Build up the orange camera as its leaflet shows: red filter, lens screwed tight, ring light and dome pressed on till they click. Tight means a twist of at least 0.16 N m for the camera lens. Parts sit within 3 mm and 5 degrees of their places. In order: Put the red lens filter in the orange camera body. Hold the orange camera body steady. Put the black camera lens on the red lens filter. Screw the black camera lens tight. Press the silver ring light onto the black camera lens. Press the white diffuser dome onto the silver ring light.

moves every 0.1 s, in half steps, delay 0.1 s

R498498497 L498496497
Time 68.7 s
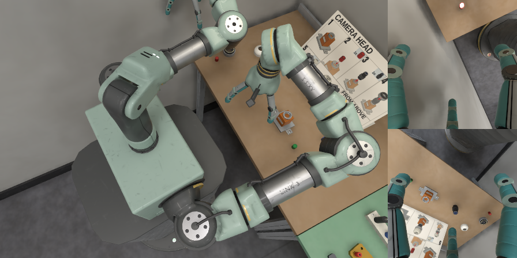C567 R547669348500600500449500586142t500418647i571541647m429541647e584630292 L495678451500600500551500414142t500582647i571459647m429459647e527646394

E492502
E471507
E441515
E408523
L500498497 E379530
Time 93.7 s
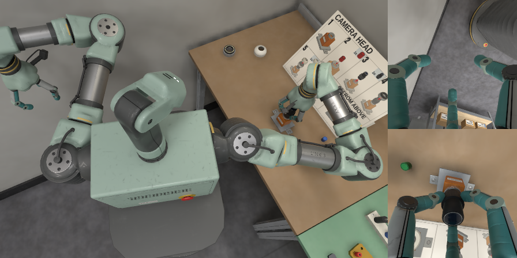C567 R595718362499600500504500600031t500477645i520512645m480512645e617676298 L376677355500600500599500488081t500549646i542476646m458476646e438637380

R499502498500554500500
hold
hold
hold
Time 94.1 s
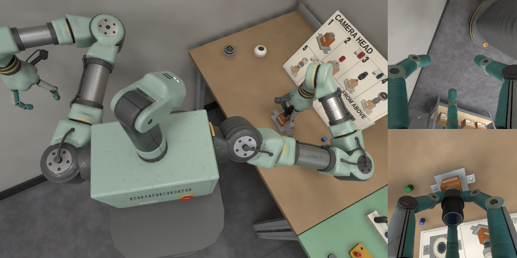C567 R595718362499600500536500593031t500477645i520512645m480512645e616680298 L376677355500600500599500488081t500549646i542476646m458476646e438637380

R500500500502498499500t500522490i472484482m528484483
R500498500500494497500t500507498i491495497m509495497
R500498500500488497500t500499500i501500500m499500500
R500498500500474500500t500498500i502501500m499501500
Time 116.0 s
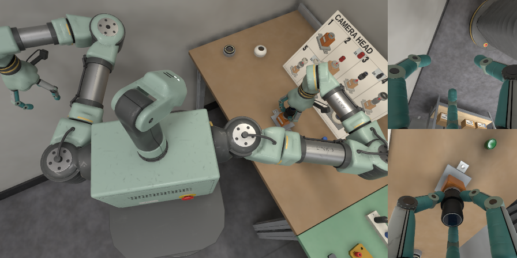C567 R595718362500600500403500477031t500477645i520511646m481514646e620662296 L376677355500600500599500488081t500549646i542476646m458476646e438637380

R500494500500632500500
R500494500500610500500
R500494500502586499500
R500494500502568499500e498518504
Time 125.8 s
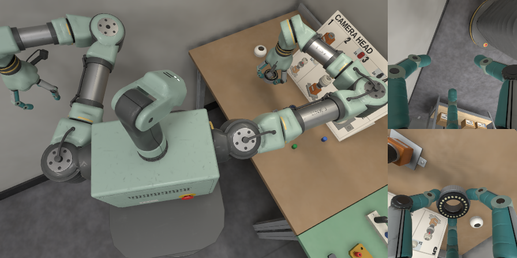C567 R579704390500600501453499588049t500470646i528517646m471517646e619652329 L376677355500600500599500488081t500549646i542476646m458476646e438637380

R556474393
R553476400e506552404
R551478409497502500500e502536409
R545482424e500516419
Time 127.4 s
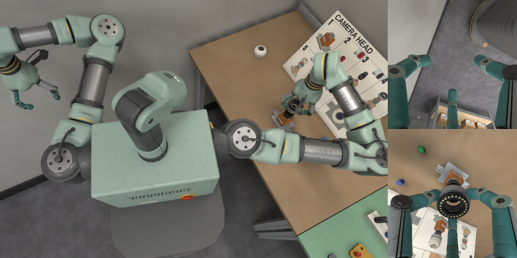C567 R595706362501600500453500588049t500469646i529517646m471517646e620664297 L377677355500600500599501488081t500549646i542476646m458476646e438637380

R498538497
R499540498e496524495
R498538497e496522495
R499534498
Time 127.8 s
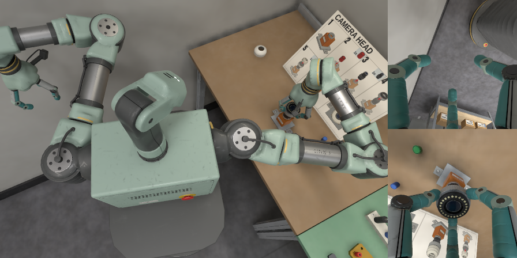C567 R595713362501600501453500588049t500469646i529517646m471517646e619667296 L376677355500600500599500488081t500549646i542476646m458476646e438637381

R499532496t500532484i461478475m539477475
hold
R502518496
R502508496
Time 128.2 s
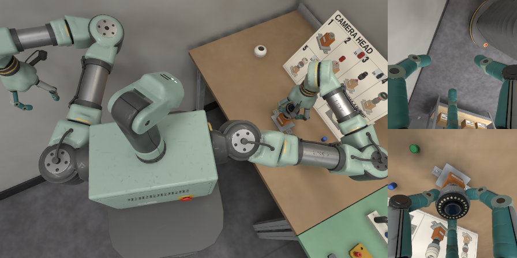C567 R595713362501600502453499588049t500468645i528516644m471516645e619667297 L376677355500600501599500488081t500549646i542476646m458476646e438638380

R502498496
R501490494
R499490496
R499490496
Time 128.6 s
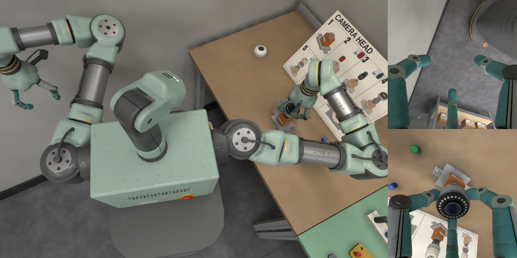C567 R595713362501600501453500588049t500469645i529516645m471517646e619666296 L377677356500600500599501488081t500549646i542476646m458476646e438638380

R499490496500500500500
hold
hold
R499494496t500525490i469482484m531482484
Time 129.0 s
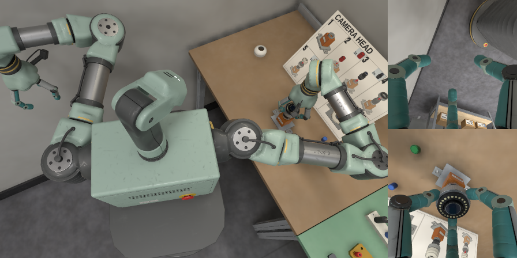C567 R595713362500600501453499588049t500469645i529517645m471517646e619666296 L377677355500600500599501488081t500549646i542476646m458476646e438637380

R500496497t500509498i488493497m512493497
Rt500499500i501500500m499500500
Rt500498500i501501500m499501500
R500496497t500497500i502501500m498501500
R499492498t500496500i502501500m497501500
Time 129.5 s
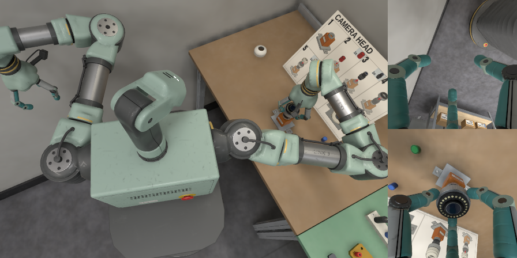C567 R595713362500600501453499588055t500466646i531519646m469519646e619666296 L376677355500600500599500488081t500549646i542476646m458476646e438637380

R498484497t500488501i510505500m489505500
R498472497t500489501i512506500m491505500
R498452497t500492500i508504500
R498438501t500496500i502501500
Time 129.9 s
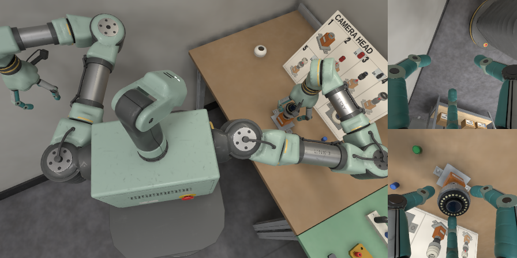C567 R595710361500600501453500588076t500455646i541523646m460523647e620665297 L377677355499600500599501488081t500549646i542476646m458476646e438637381

R498442517498496501500
R498456537498492501500
R495474562500490500500
R493486582
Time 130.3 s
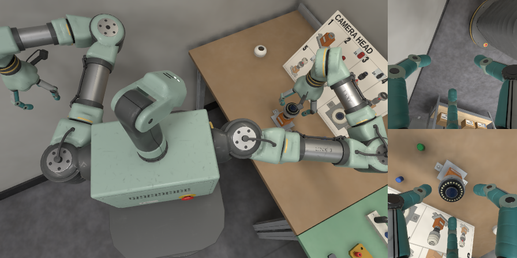C567 R595701366500600500451500587079t500453646i541524646m459523646e621660304 L376677355500600500599501488081t500549646i542476646m458476646e438637380

R485500598500496500500
R481508609500498500500
R478516617
R477522623
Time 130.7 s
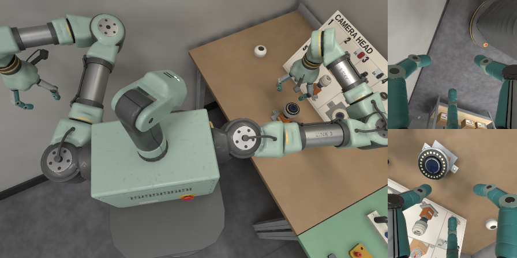C567 R593702384500600499448500586079t500453646i541524646m459523646e620653323 L377677355500600500599501488081t500549646i542476646m458476646e438637381

R475526624
R477530625502502499500e462464619
R477534625e453468618
R477536625503504500500
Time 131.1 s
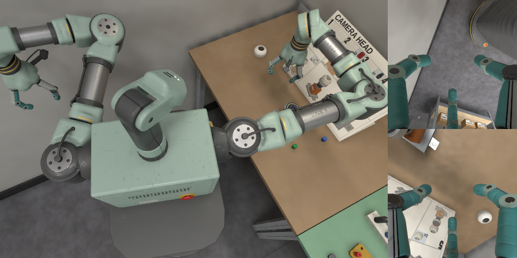C567 R589707406500600499449501586079t500453646i541524646m459524646e614647344 L376677355499600500599501488081t500549646i542476646m458476646e438637381

R475540624503504500500
R477540623503504500500
R477540620502504499500
R479540616
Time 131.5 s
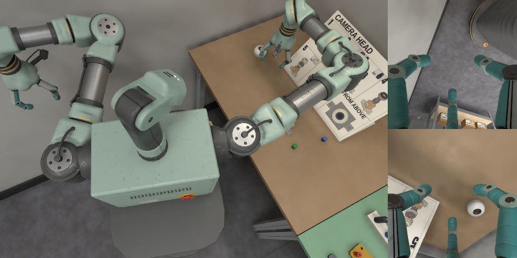C567 R585714429500600499451501587079t500453646i541524646m459524646e602646364 L376677355500600500599501488081t500549646i542476646m458476646e438637380

R480540607503504500500
R484538599
R487532581
R489524564503502498500
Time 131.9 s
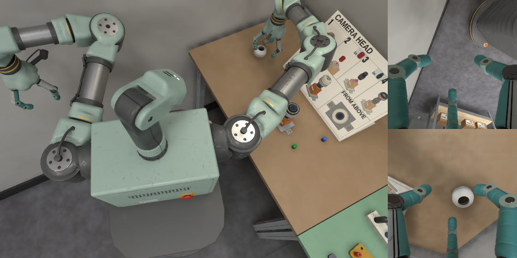C567 R582722449499600499453500588079t500453646i541524646m459524646e586651381 L376677355500600500599501488081t500549646i542476646m458476646e438637380

R494512535
R496504514
hold
hold
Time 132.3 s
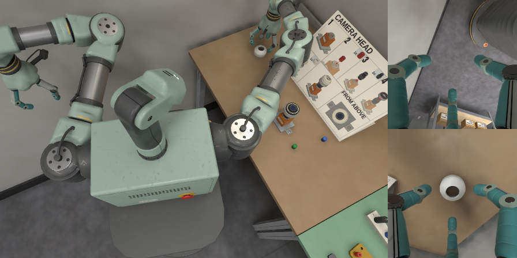C567 R581725455500600500453500588079t500453646i541524646m459524646e579654385 L376677355500600500599500488081t500549646i542476646m458476646e438637380

hold
R498518494t500504500i496498500m504498500
R495540494t500505500
R494556492t500505500i496498500m504498500
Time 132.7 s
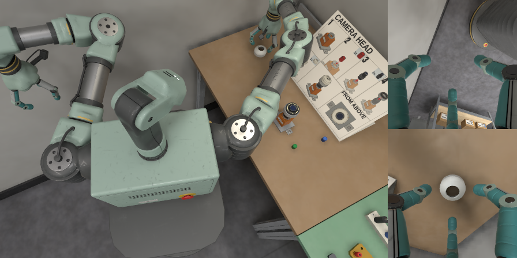C567 R581727455500600500453500588075t500455646i539523646m461523646e579655385 L376677355500600500599501488081t500549646i542476646m458476646e438637380

R495554494t500505500i496498500m504497500
R498540494t500505500i496498500m504497500
R499522496t500505500i496498500m504498500
R498506497t500505500i496498500m504498500
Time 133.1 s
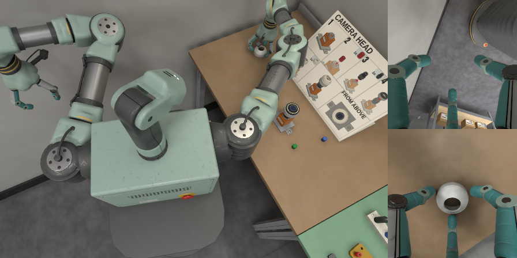C567 R581736455501600500453500588064t500461647i535520646m465520647e578660385 L377677355500600500599500488081t500549646i542476646m458476646e438637380

Rt500505500i496498500m504498500
Rt500505500i496498500m504498500
Rt500502500i496497500m504498500
Rt500512496i485491495m515491495
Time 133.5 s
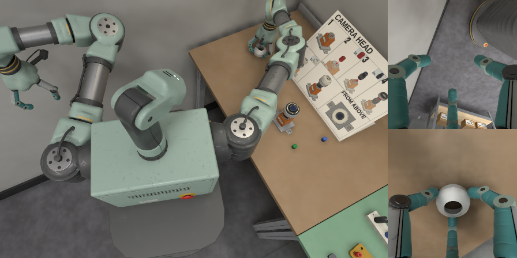C567 R581737455500600500453500588056t500466647i532519647m469518647e578661386 L376677355500600500599500488081t500549646i542476646m458476646e438637380

Rt500525490i470482486m530482485
Rt500534483i460477474m541477473
Ri460477475m540477475
R498486494t500532484
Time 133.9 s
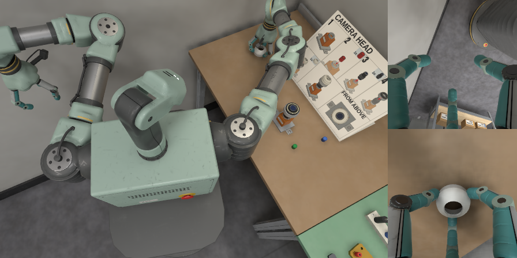C567 R581737455500600500453500588051t500468646i530517646m471517646e578661386 L377677355500600500599501488081t500549646i542476646m458476646e438637380

R500474490t500531485
R511454471500498500500
R525442447500496500500
R541430419500494500500
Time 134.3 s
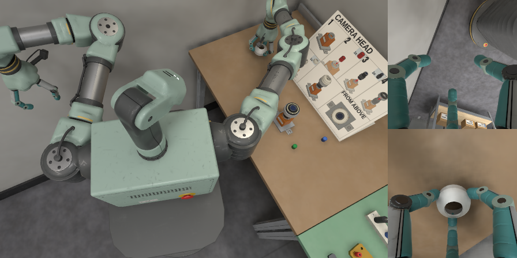C567 R582732453501600500453500588051t500469645i530518646m471517646e584656381 L376677356500600500599500488081t500549646i542476646m458476646e438637380

R549430400498492501500
R551432391498492501500
R550436389498492501500
R551440386500492500500
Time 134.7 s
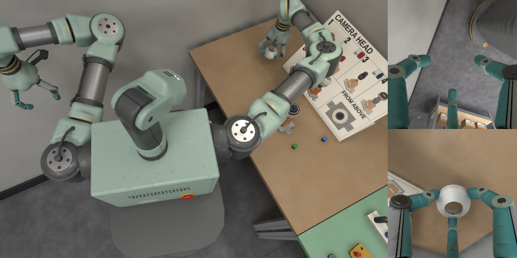C567 R591721436500600501449500586051t500469645i530518646m471517646e602649364 L377676355499600500599501488081t500549646i542476646m458476646e438637380

R548442383
R546446380498496501500
R542450378498496501500
R540454377
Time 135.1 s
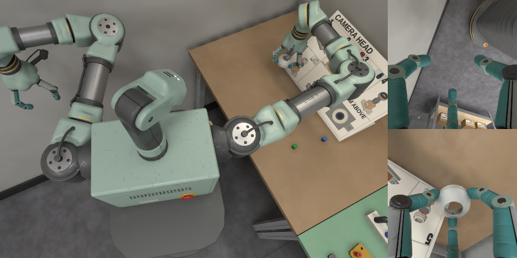C567 R599711416500600501446499584051t500469645i530518646m471517646e614648343 L376677355500600500599500488081t500549646i542476646m458476646e438637380

R538456376497496500500
R536456375497494500500
R533458374497490500500e519540391
R528460371499490498500i460478475e513544393
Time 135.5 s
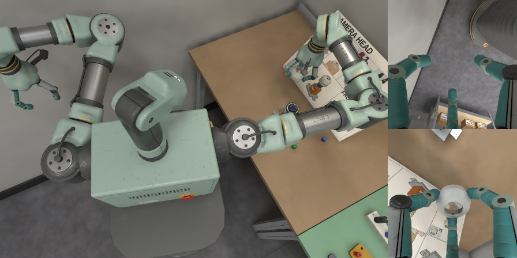C567 R606704394500600501443499582051t500469645i530518646m471517646e620654322 L377677355500600500599500488081t500549646i542476646m458476646e438637381

R518462371500490500500
R498468377498496501500e502518399
R473476389497506500500e498500413
R433488415497520500500
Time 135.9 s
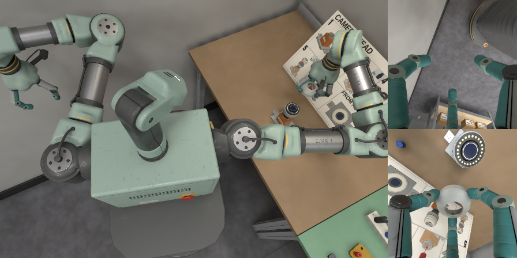C567 R609698372500600501440499580051t500469645i530518646m470517646e621659303 L377677355500600500599501488081t500549646i542476646m458476646e438638381

R406498442497532500500
R421506468498526501500
R459504487
hold
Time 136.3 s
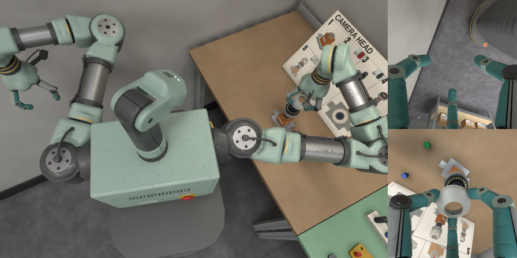C567 R596698362501600501452500588051t500469645i530518646m470517646e620661299 L376677355500600500599500488081t500549646i542476646m458476646e438638381

hold
hold
R498518497500500503500
R498540497
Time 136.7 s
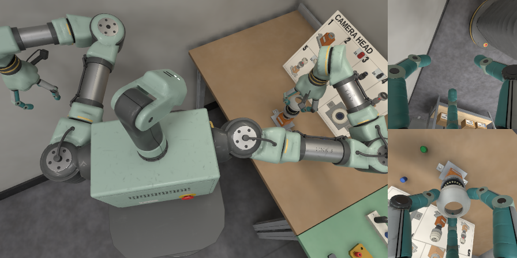C567 R595699362500600500453500588051t500469645i530518646m470517646e620661299 L377677355499600500599501488081t500549646i542476646m458476646e438637381

R499546496
R500534497
R500522497
R498516497
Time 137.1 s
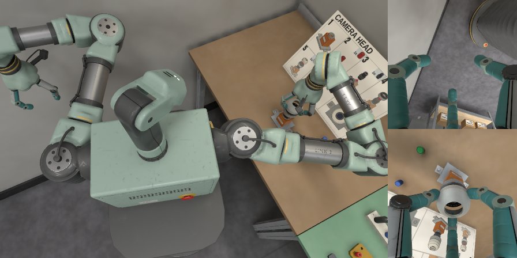C567 R596706362499600500453500588051t500469645i530518646m470517646e620663297 L377677355500600500599501488081t500549646i542476646m458476646e438637381

R498518497
R498520497
R499522498m540478475
R500528497
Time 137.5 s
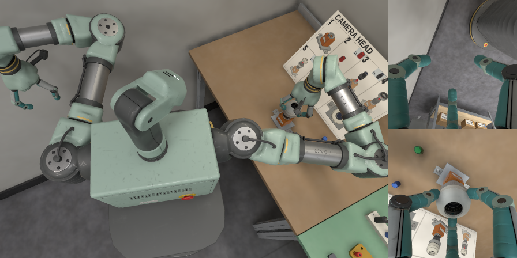C567 R595709362499600501453499588051t500469645i530518645m470517646e620664297 L376677355500600500599500488081t500549646i542476646m458476646e438637381

R500528497i462477476m540477475
hold
R500516497e500510500
R502504496e500508503
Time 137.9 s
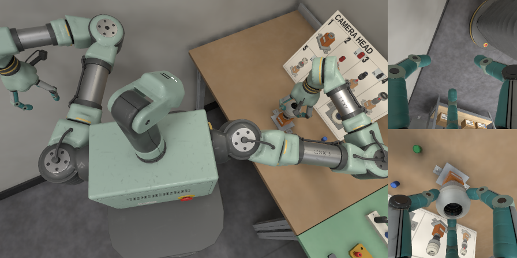C567 R595709362500600501453499588051t500468645i529517645m470516645e620664297 L376677355500600500599500488081t500549646i542476646m458476646e438638381

R502496496
R499488496
R499488496
hold
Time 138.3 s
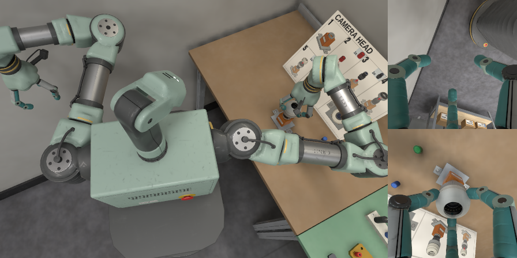C567 R595709362499600500453499588051t500468645i530517645m470516645e620665297 L377677356499600500599501488081t500549646i542476646m458476646e438638380

hold
hold
hold
R499492496499500498500t500525490i469482484m531482484
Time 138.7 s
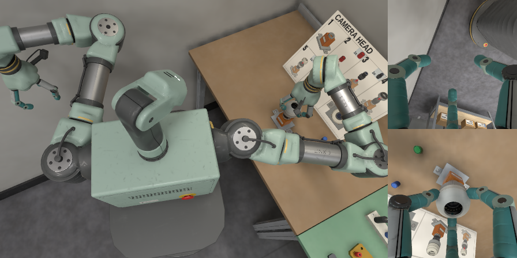C567 R595709362499600500453499588051t500468645i530517645m470516645e620665297 L377677355500600500599501488081t500549646i542476646m458476646e438637380

R499494496500500497500t500509498i488493497m512493497
Rt500499500i501500500m499500500
Rt500498500i501501500m499501500
R500494497t500497500i502501500m498501500
R499492498t500496500i503501500m498501500
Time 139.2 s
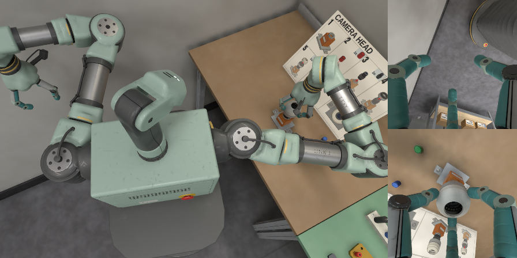C567 R595708362500600501453499588057t500466646i532519646m468519646e620665297 L376677355500600500599500488081t500549646i542476646m458476646e438637381

R499482498t500487500i511506500m489506500
R498470497t500480501i518510500m483510500
R498450497t500482501i515508500m485509500
R494436499i508505500
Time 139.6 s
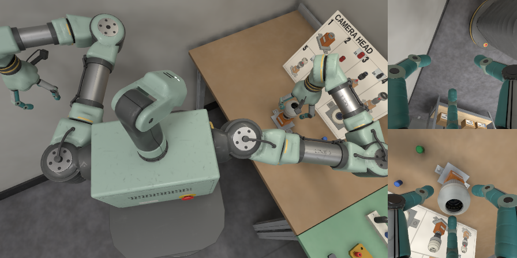C567 R596705361500600500453500588087t500449647i546526646m456525647e620663298 L377677355500600500599501488081t500549646i542476646m458476646e438637381

R479432509500490500500
R459440522500482500500
R438454534499472498500
R425464541499466498500
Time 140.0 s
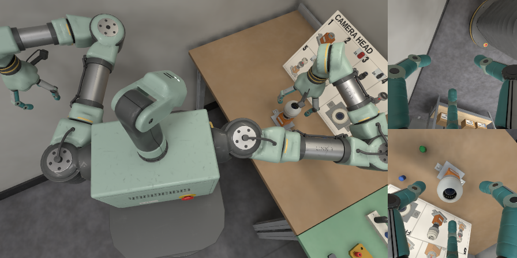C567 R591694364500600501447499585099t500443647i550529646m450529646e621657306 L377677355499600500599501488081t500549646i542476646m458476646e438637381

R419474543500462500500
R419482543500462500500
R427488537500468500500
R438492531501474502500
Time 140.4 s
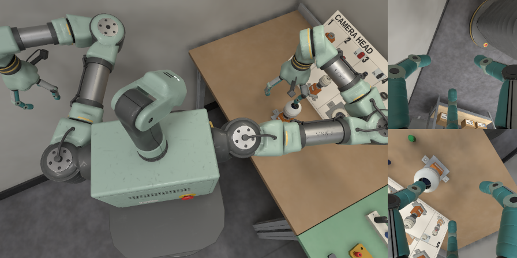C567 R578691372501600500429501571099t500442647i550529646m450529646e620652323 L376677355500600500599501488081t500549646i542476646m458476646e438637381

R461494518
hold
R494496499500498500500
hold
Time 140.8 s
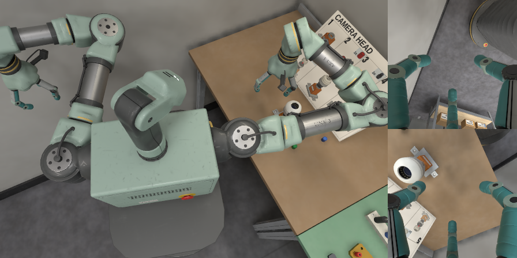C567 R571690376500600500424500564099t500442647i550529646m450529646e619650328 L376677355500600500599500488081t500549646i542476646m458476646e438637380

hold
R498498497
hold
hold
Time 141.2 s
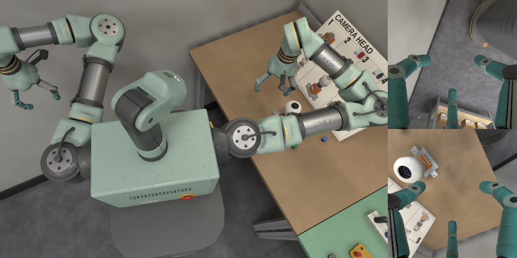C567 R571690376500600500423500564099t500442647i550529646m450529646e619650328 L377677355500600500599501488081t500549646i542476646m458476646e438637380

hold
hold
hold
hold
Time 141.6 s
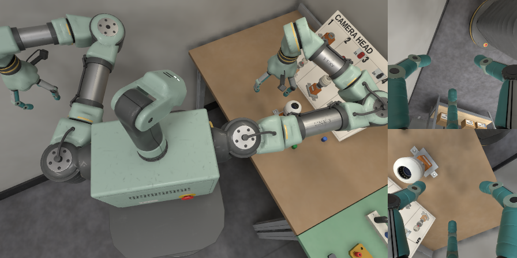C567 R571690375500600500423500564099t500442647i550529646m450529646e619650328 L377677355500600500599501488081t500549646i542476646m458476646e438637380

hold
hold
hold
hold
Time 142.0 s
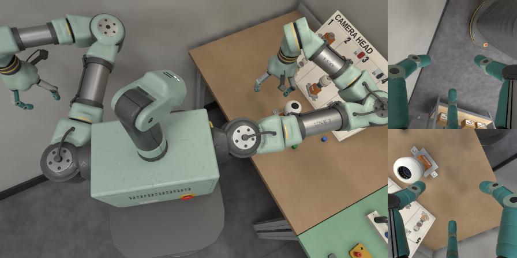C567 R571690375500600500423500564099t500442647i550529646m450529646e619650328 L377677355500600500599501488081t500549646i542476646m458476646e438637380

done
